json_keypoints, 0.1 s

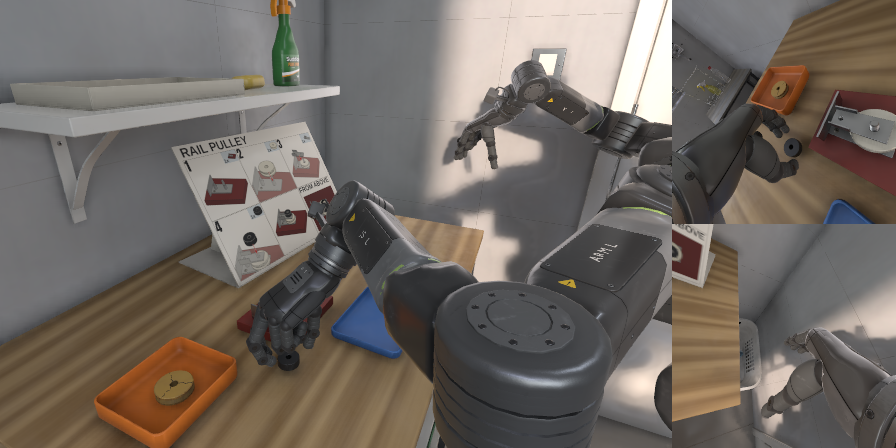R 566 -85 184, 0 0 -100, 100 0 0, 96, tips 15 -12 123, 21 106 124, 4 106 125, -13 107 122, -28 104 102. L 322 568 36, 0 0 -100, -6 -100 0, 45, tips 15 -17 124, 23 -77 125, 6 -77 125, -10 -40 66, -22 -39 59. Base. Camera -93 742 419, 79 -48 -39, -52 -86 0
{"right": {"points": [566.6, -84.3, 303.8, 508.3, -84.5, 183.9, 624.3, -84.6, 183.6], "thumb": [15.0, -12.0, 123.1], "index": [21.1, 105.6, 124.2], "middle": [4.0, 106.3, 125.3], "ring": [-12.5, 106.7, 121.6], "little": [-28.1, 104.4, 102.2]}, "left": {"points": [322.8, 567.5, 155.8, 320.4, 535.5, 35.7, 324.6, 600.2, 35.8], "thumb": [15.0, -17.0, 123.9], "index": [23.4, -76.9, 125.0], "middle": [6.4, -76.8, 124.9], "ring": [-10.0, -40.1, 66.0], "little": [-21.6, -39.4, 59.4]}, "base": [0.0, 0.0, 0.000]}

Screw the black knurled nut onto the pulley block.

{"right": {"points": [566.8, -84.3, 303.7, 508.4, -84.5, 183.9, 624.4, -84.5, 183.5]}, "left": {"points": [322.8, 567.6, 143.2, 320.8, 535.6, 23.1, 325.0, 600.4, 23.3], "thumb": [15.0, -17.2, 123.9], "index": [23.4, -76.4, 125.0], "middle": [6.4, -76.3, 124.8], "ring": [-10.0, -40.0, 65.8], "little": [-20.9, -39.4, 58.7]}, "base": [0.1, 0.0, 0.000]}
